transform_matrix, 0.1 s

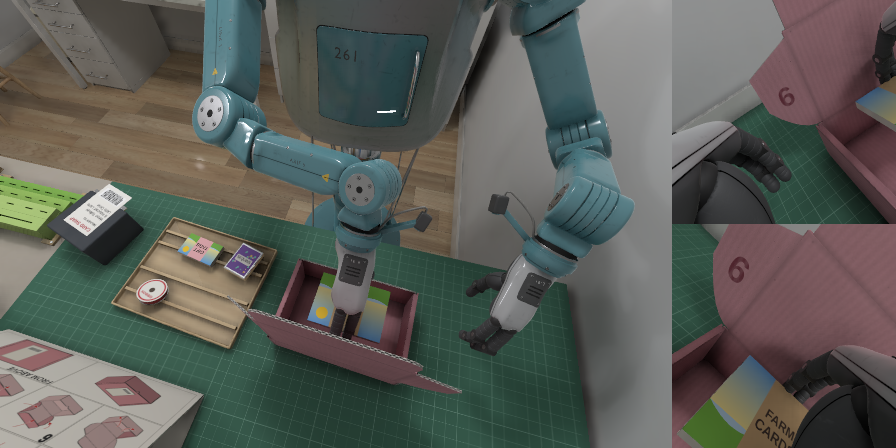R 534 33 113, -1 -2 -100, 99 -13 -1, 85, tips 15 -1 125, 21 98 125, 4 99 125. L 520 229 128, -4 -24 -97, -99 14 0, 59, tips 15 -9 124, 21 -84 125, 4 -84 125. Base. Camera 688 26 630, -51 -7 -86, -16 99 1
right matrix: 0.132 0.991 -0.008 0.534 0.991 -0.132 -0.015 0.033 -0.016 -0.006 -1.000 0.113; gripper: 0.085; thumb: 0.015 -0.001 0.125; index: 0.021 0.098 0.125; middle: 0.004 0.099 0.125
left matrix: -0.139 -0.990 -0.040 0.520 -0.960 0.144 -0.241 0.229 0.244 0.005 -0.970 0.128; gripper: 0.059; thumb: 0.015 -0.009 0.124; index: 0.021 -0.084 0.125; middle: 0.004 -0.084 0.125
base: 0.000 0.000 0.000

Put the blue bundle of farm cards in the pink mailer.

right matrix: 0.131 0.991 -0.002 0.541 0.991 -0.131 -0.011 0.060 -0.011 0.000 -1.000 0.085; gripper: 0.070; thumb: 0.015 0.010 0.126; index: 0.021 0.090 0.126; middle: 0.004 0.096 0.125
left matrix: -0.139 -0.990 -0.040 0.520 -0.960 0.144 -0.242 0.229 0.245 0.004 -0.969 0.128; gripper: 0.060
